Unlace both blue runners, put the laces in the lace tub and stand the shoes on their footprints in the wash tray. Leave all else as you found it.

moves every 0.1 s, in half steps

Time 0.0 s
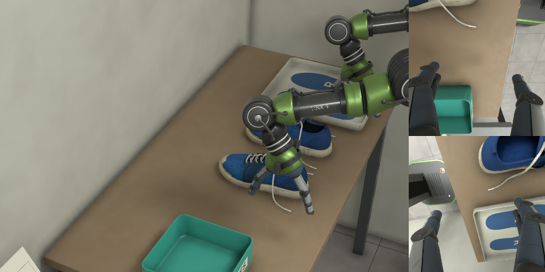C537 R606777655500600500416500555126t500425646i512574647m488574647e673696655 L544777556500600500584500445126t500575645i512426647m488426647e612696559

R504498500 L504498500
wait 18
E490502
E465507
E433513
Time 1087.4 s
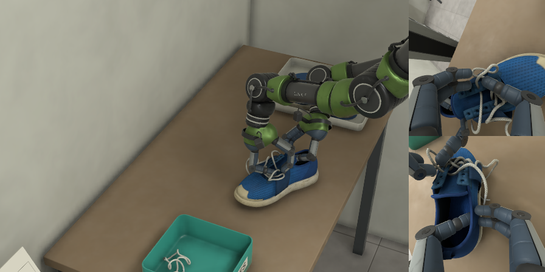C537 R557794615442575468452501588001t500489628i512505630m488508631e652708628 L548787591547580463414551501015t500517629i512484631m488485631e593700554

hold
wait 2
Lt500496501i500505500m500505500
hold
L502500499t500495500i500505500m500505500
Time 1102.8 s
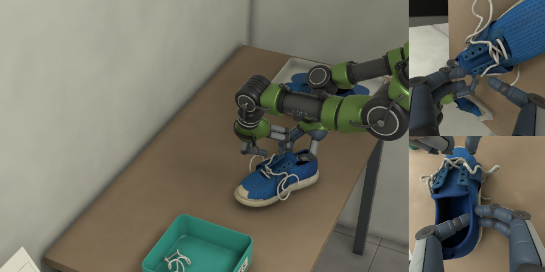C537 R557794615442575467452501588001t500489628i512505630m488508631e652708628 L544779604555581519416552518034t500526630i512476631m488475631e597705542

L467486486482466504500
L467494486480462505500
L469496485480460505500
L467498486480458505500
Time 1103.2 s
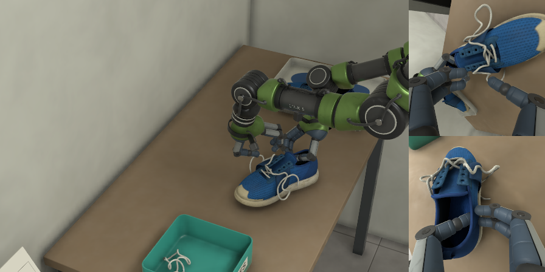C537 R557794615442575467452501588001t500489628i512505630m488508631e652708628 L539778602549584521414551496034t500526630i512475631m488475631e596705542

L467498484478458505500
L467498486478458505500
L467498486478460505500
L470498487480462505500
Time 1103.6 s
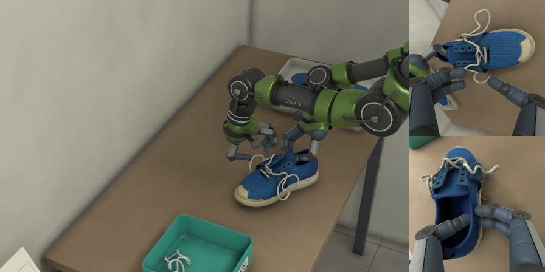C537 R557794615442575467452501588001t500489628i512505630m488508631e652708628 L533778600542588522417547470034t500526630i512475631m488475631e594704544

L478498490486472504500
hold
hold
L502498499498498501500
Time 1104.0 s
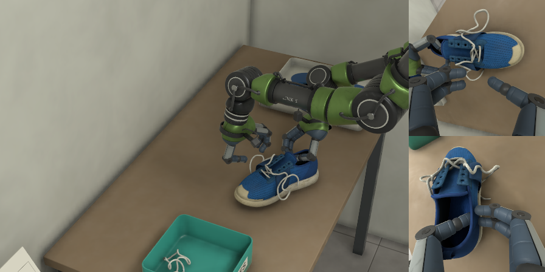C537 R557794615442575467452501588001t500489628i512505630m488508631e652708628 L530777599538590522421544458034t500526630i512475631m488475631e592703545

L502498499
hold
L499512492498500501500t500492500i500509500m500508500
L496534476495500504500t500496499i500501499m500501499
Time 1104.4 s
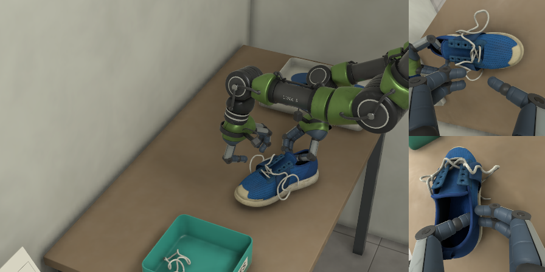C537 R557794615442575467452501588001t500489628i512505630m488508631e652708628 L530778598538590521421543457032t500525630i512476631m488476631e592703545

L492552462494498507500t500492497i500506498m500506498
L492562453493498510500t500495500i500505500m500505500
L495558460493498510500i500504501m500504501
L506550473495498509500t500497502i500504501m500504501
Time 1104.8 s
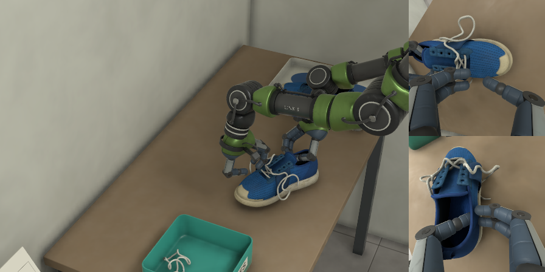C537 R557794615442575467452501588001t500489628i512505630m488508631e652708628 L529786592534592518419539455018t500518629i512483630m488482630e593703543

L513534490t500497501i500504500m500505500
L521520502t500496497i500504498m500504498
L526508510t500489493i500509496m500508496
L528500514t500498499i500501500m500501500
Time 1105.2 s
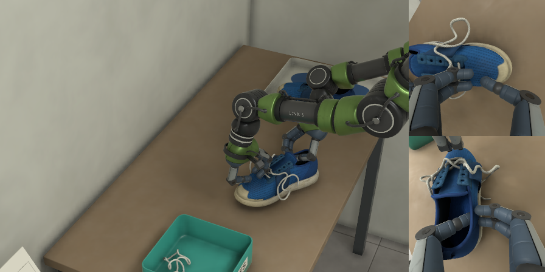C537 R557794615442575467452501588001t500489628i512505630m488508631e652708628 L530791591532593518419536454011t500514628i512486630m488486630e595704543

L528496514t500495498i500503499m500503499
L526492514t500505504i500497502m500498502
L526496514
L523498512
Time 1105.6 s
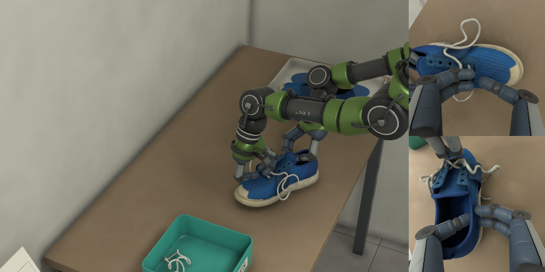C537 R557794615442575467452501588001t500489628i512505630m488508631e652708628 L535790593531593518419536454007t500512628i512488630m488488630e598705542

L520506511m500499501
L518510510
L514512507
L511510504
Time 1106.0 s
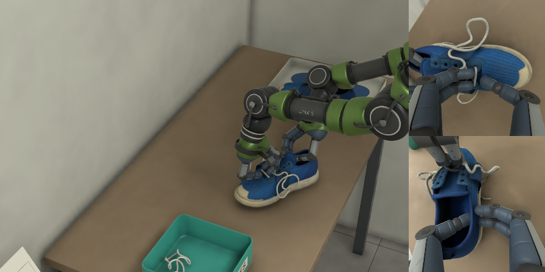C537 R557794615442575467452501588001t500489628i512505630m488508631e652708628 L538791595531593518419536454009t500513628i512488630m488487630e599706542

Lt500501501i500499501
Lt500501502m500499501
hold
Li500498502
Lt500502503m500498502
L507508501505500491500
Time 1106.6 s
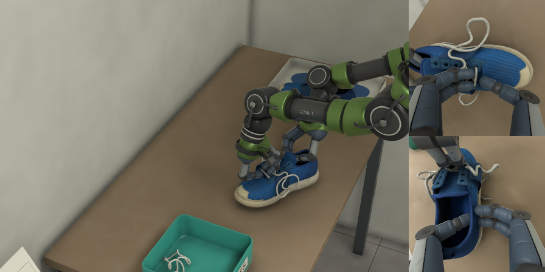C537 R557794615442575468452501588001t500489628i512505630m488508631e652708628 L538791595531593518419536454008t500513628i512488630m488488630e599706542

L508508503510500482500t500503503i500498502
L508508503513500475500
L508508503513500475500
L508508503511500480500t500504504
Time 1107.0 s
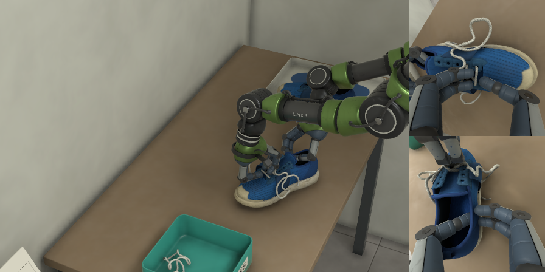C537 R557794615442575468452501588001t500489628i512505630m488508631e652708628 L538791595540589523423546457008t500512628i512487631m488487631e595704543

hold
Lt500506505
Lm500499500
Lt500507505
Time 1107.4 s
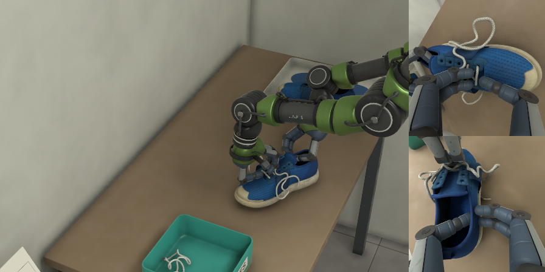C537 R557794615442575468452501588001t500489628i512505630m488508631e652708628 L538791595544586525425551458008t500512628i512487631m488486631e593704543

Lt500507505m500500499
L507508501495500504500t500498502i500506499m500506499
L507508501489500518500t500497501
L507508501487500524500t500496501
L506506499489500518500t500496501i500505500m500505500
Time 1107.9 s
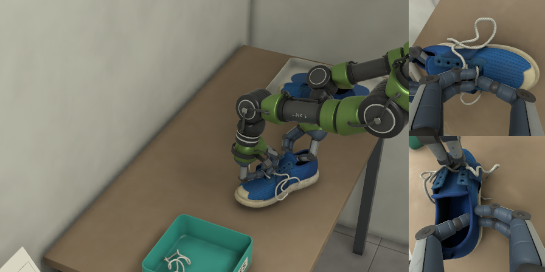C537 R557794615442575467452501588001t500489628i512505630m488508631e652708628 L538791595538590522422544456000t500508628i512491630m488491630e596705543

Li500505500m500505500
Lt500496500
L502504499t500495500i500505500m500505500
L501502497t500496500i500501500m500501500
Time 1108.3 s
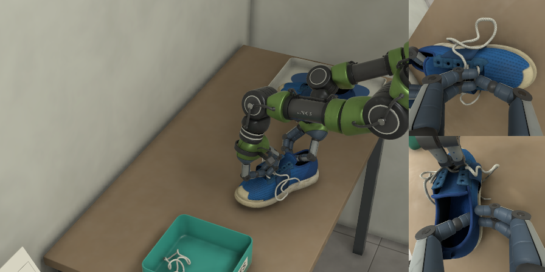C537 R557794615442575468452501588001t500489628i512505630m488508631e652708628 L538791595534592519420539455000t500506630i512493631m488493631e598705543

L501500497t500493495i500506497m500506497
Lt500487489i500512493m500511493
Lt500483485i500516490m500515490
hold
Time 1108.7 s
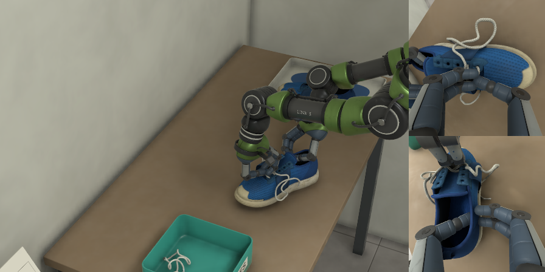C537 R557794615442575467452501588001t500489628i512505630m488508631e652708628 L538791595535592519420539455000t500503629i512494631m488494631e598705543

Lt500485488i500514491m500514491
hold
L501500497501500502500
L501500497503498503500
L500498496507498506500
L499494494510496507500
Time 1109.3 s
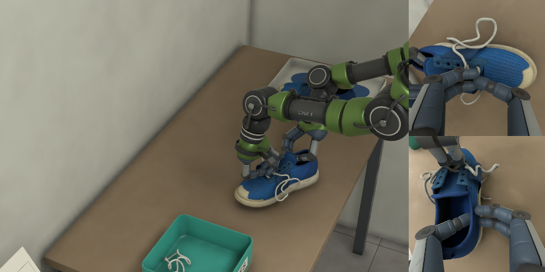C537 R557794615442575467452501588001t500489628i512505630m488508631e652708628 L538791595533592521420539455000t500503629i512494631m488494631e599706542

L501492493511494506500
L502492490512492508500
L502492490515492509500
L503494488518492510500
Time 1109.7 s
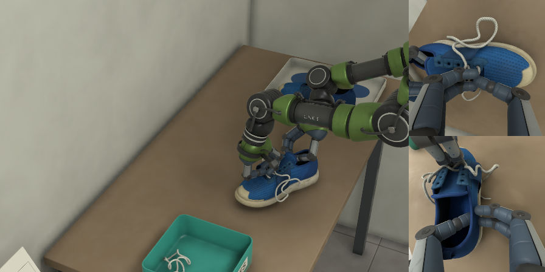C537 R557794615442575467451501587001t500489628i512505630m488508631e652708628 L538790595529592528420539455000t500503629i512494631m488494631e603708538

L502492486520490511500
L506494484523488512500
L505494482524488513500
L507496481524488513500
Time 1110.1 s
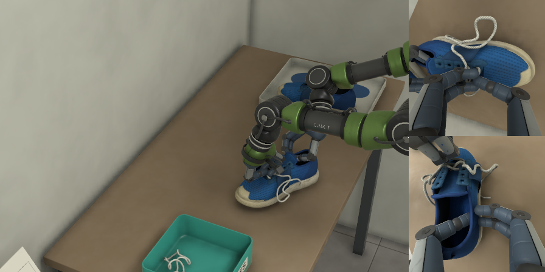C537 R557794615443575467451501587001t500489628i512505630m488508631e651708628 L539789593522589539420539455000t500503628i512494631m488498629e610710532

L509498485518490511500i500515491m500510494
hold
hold
L502498495503500501500
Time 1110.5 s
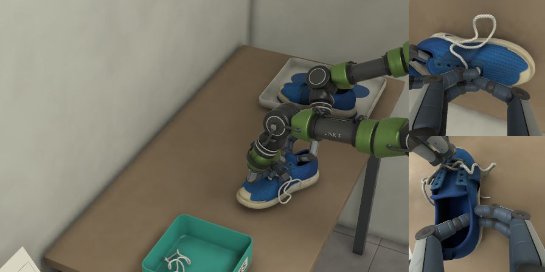C537 R557794615443575466451501587001t500488628i512505630m488508631e651708628 L539789592515587547420539455000t500503628i512494631m488499629e614710529

hold
hold
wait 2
Lt500494493i500507494m500501496
L504500498t500510499i500492498m500489500
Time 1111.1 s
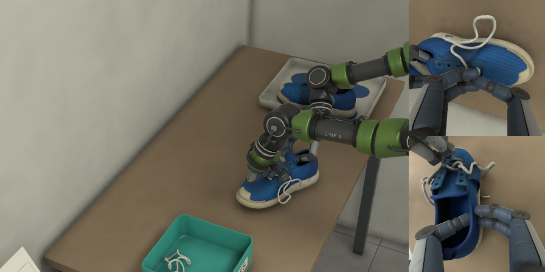C537 R557794615442575467451501587001t500488628i512505630m488508631e651708628 L539789592515586548420539455000t500503628i512495631m488498629e615710529

Lt500518501i500483500m500483501
Lt500524502i500483500m500479502
Lt500517502i500485501m500484502
Lm500490501
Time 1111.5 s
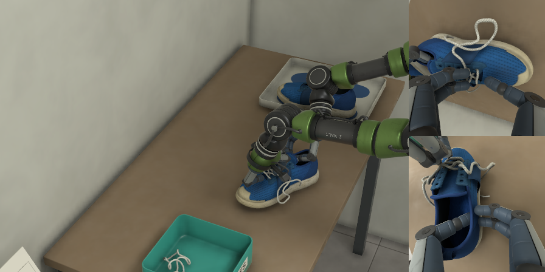C537 R557794615442575467452501588001t500489628i512505630m488508631e651708628 L539789592516586548420539455027t500524629i512479630m488479630e615710528

hold
hold
L501500502
L503496503
L507484501
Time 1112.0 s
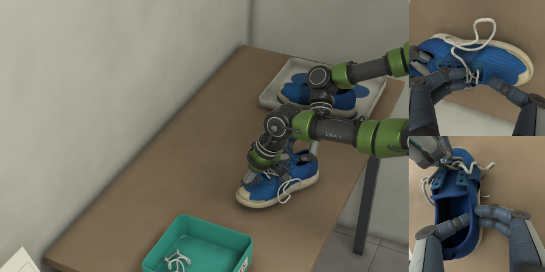C537 R557794615442575467452501588001t500488628i512505630m488508631e651708628 L539788592516586548420539455034t500526629i512475630m488475631e615710528

L508470499497500499500
L501458497494502496500
L487456501487506491500
L473460512479510483500
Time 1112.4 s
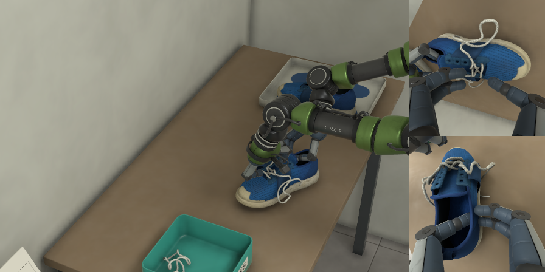C537 R557794615442575467452501588001t500489628i512505630m488508631e651708628 L540783592517588545420539455034t500526629i512475630m488475631e615710529

L462468524472512477500
L455472531468514473500
L456476533468516473500
L468480526476512480500
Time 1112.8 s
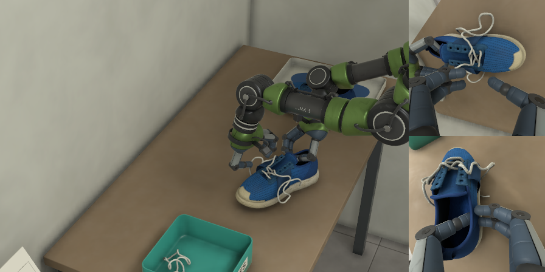C537 R557794615442575467452501588001t500488628i512505630m488508631e651708628 L533779595532590529422543454034t500526629i512475630m488475631e599706539

hold
hold
hold
hold
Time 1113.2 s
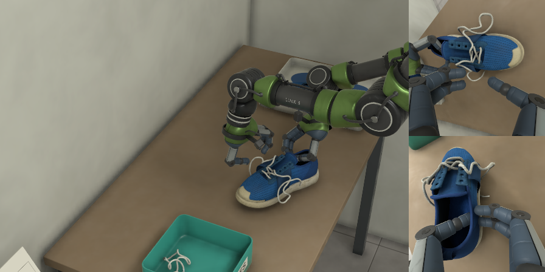C537 R557794615442575467452501588001t500489628i512505630m488508631e652708628 L531778597537590523423544454034t500526629i512475630m488475631e594704544

hold
L499526483497500503500t500492500i500508500m500508500
L498552466494500507500t500488500i500512500m500512500
L501570458493500510500t500491500i500508500m500508500
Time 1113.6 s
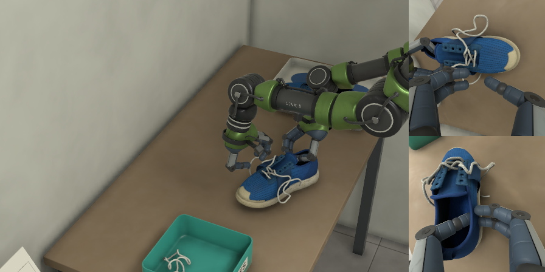C537 R557794615442575467452501588001t500488628i512505630m488508631e652708628 L531781595536591522422542453023t500521629i512480630m488480631e594704543

L505568463493500510500t500496498i500503499m500504498
L515550480495500509500t500498500i500502500m500503500
L523528498t500495498i500504499m500504499
L528512509t500489495i500508497m500508497
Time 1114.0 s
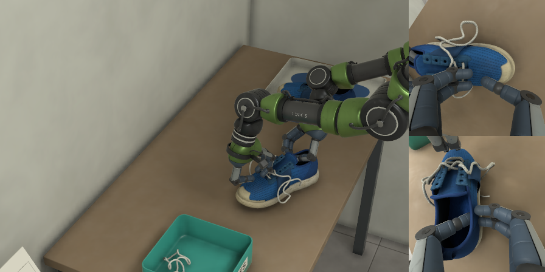C537 R557794615442575467452501588001t500488628i512505630m488508631e652708628 L533790591532593519420537452011t500514628i512486630m488487630e596705542

L529502515t500499501i500502500m500501500
L529500515t500498499i500502499m500503499
L525500517t500505504i500498502m500497502
L522506514t500503502
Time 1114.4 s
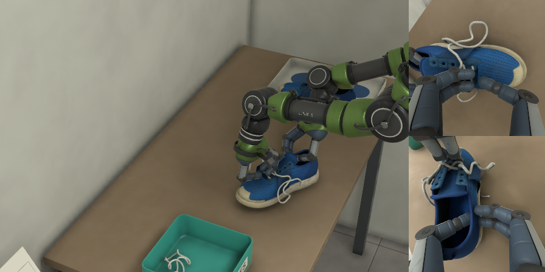C537 R557794615442575467452501588001t500488628i512505630m488508631e652708628 L537790593531593519420537452005t500511627i512488629m488489629e599706541

L518512510
hold
L508508503i500499501
L508506503
Lt500501501m500498502
Li500498502
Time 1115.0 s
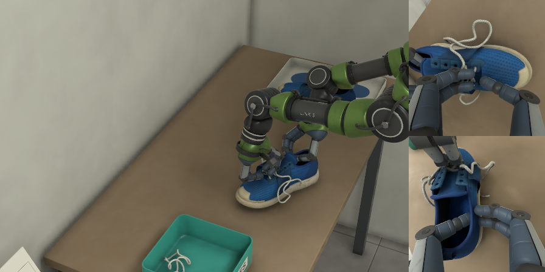C537 R557794615442575467452501588001t500489628i512505630m488508631e652708628 L538791594531593519420536452008t500513629i512488630m488488629e600706541

hold
Lt500496501i500503501m500503501
Li500504501
Lt500496501i500504501m500504501
Lt500495500i500504501m500503501
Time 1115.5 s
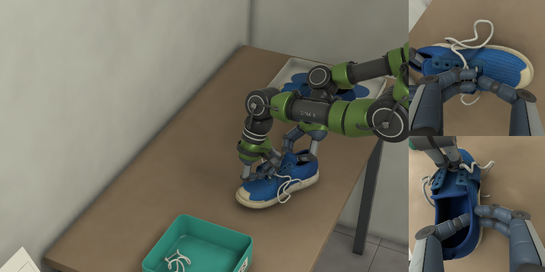C537 R557794615442575467452501588001t500489628i512505630m488508631e651708628 L539791594531593519420537452001t500510630i512491630m488491629e600706541

Lt500495500i500504501m500503502
Lt500495500i500504501m500503502
Lt500495500i500504501m500499501
Lt500496500i500504501m500498501
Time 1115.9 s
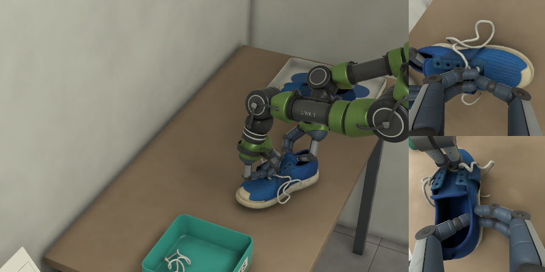C537 R557794615442575468452501588001t500488628i512505630m488508631e651708628 L539791594531593519420537452000t500504630i512494630m488493629e600706541

Lt500499499i500500501m500500501
Lt500495496i500504498m500504499
L502506499t500489491i500509495m500509496
L500502500t500484486i500513492m500513493
L499500498t500486488
hold
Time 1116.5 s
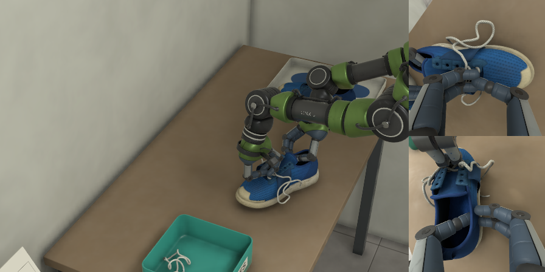C537 R557794615442575467452501588001t500488628i512505630m488508631e651708628 L539791594531593519420537452000t500500627i512496629m488497628e600706542

Lt500488490i500512494m500509495
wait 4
L499498498
L497496497
L494496496
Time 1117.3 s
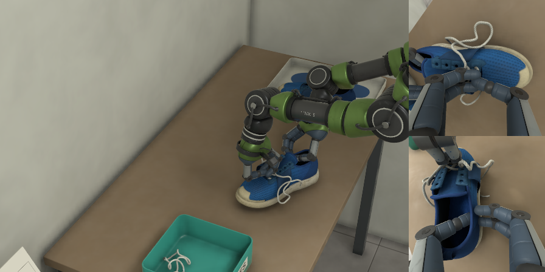C537 R557794615442575467452501588001t500489628i512505630m488508631e652708628 L538791594531593519420537452000t500500626i512497629m488497628e600706541

L494496496m500509495
L491494495
L491494495
L491494495
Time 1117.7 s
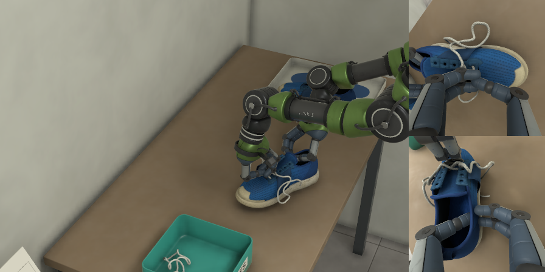C537 R557794615442575467452501588001t500489628i512505630m488508631e652708628 L537790593531593519420537452000t500500626i512498629m488497628e599706541

L494496496
Lt500498498i500503499m500502500
L499498498
hold
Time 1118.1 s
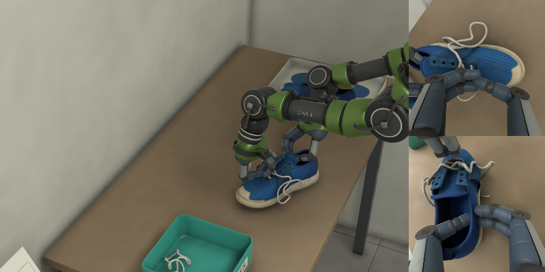C537 R557794615442575467452501588001t500489628i512505630m488508631e652708628 L536789592531593519420537452000t500502627i512497629m488496629e599706541

Lt500495497i500504498m500503499
Lt500498498i500502499m500501499
Lt500500499i500500501m500499501
Lt500503501i500498501m500497501
Lm500498501
Lt500501500i500499500
hold
L498498501509496505500t500502500i500498500m500499500
L497496503519490513500t500506501i500494501m500495501
